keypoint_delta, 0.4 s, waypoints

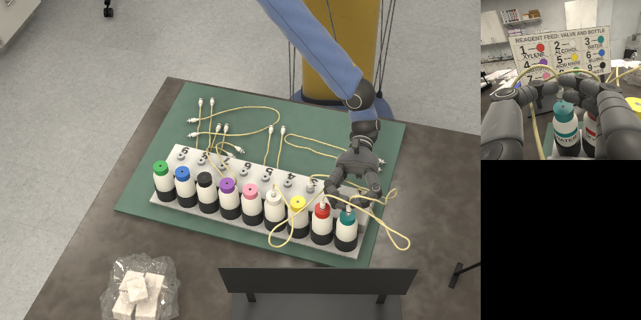R 155 1354 965, -28 4 -96, -94 18 28, 1, tips 0 -14 159, 15 4 161, -15 14 161. Base. Camera 1548, -6 77 64, 100 8 0

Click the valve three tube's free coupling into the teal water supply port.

R499495504496522502504519500t500507496i500493495m500493497 B500500501
